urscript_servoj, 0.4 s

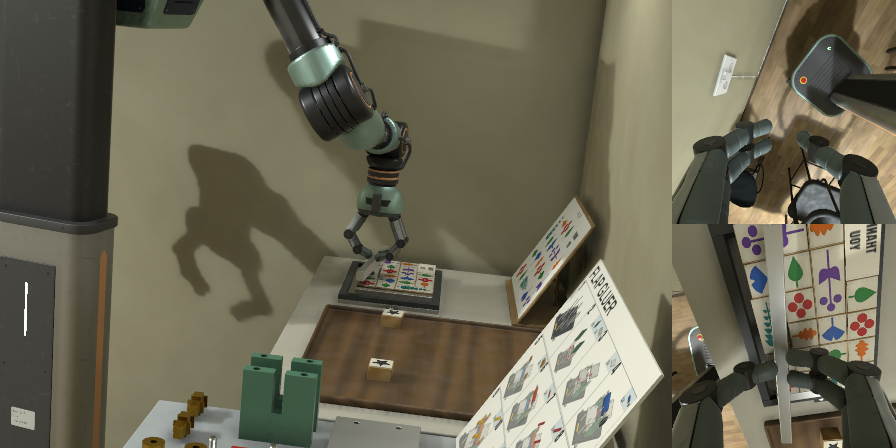R joints -16 36 95 35 -79 88, 335 -429 65, 0 0 -100, 9 -100 0, 7, tips 0 -15 131, 12 10 131, -12 10 131. L joints -36 -3 129 -3 -93 33, 220 229 119, 0 1 -100, -82 -58 0, 25, tips 0 22 145, 12 -21 146, -12 -21 146. Torso joints 894. Base. Camera -1567 -983 560, 93 31 -21, 34 -94 9
servoj([-0.2721, 0.6333, 1.6628, 0.6193, -1.3756, 1.5355]) # right
rq_move(240) # right
set_thumb([0.000, -0.015, 0.131]) # right
set_index([0.012, 0.010, 0.131]) # right
set_middle([-0.012, 0.010, 0.131]) # right
servoj([-0.6368, -0.0604, 2.2557, -0.0525, -1.6203, 0.5746]) # left
rq_move(204) # left
set_thumb([0.000, 0.022, 0.145]) # left
set_index([0.012, -0.021, 0.146]) # left
set_middle([-0.012, -0.021, 0.146]) # left
set_torso([0.894])
set_base([0.000, 0.000, 0.0000])

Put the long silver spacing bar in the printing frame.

servoj([-0.2147, 0.4892, 1.6654, 0.4771, -1.4370, 1.3905]) # right
rq_move(255) # right
set_thumb([0.000, -0.005, 0.124]) # right
set_index([0.012, 0.002, 0.128]) # right
set_middle([-0.012, 0.002, 0.127]) # right
servoj([-0.6373, -0.0616, 2.2556, -0.0530, -1.6197, 0.5738]) # left
rq_move(203) # left
set_thumb([0.000, 0.023, 0.145]) # left
set_base([0.000, 0.000, -0.0003])
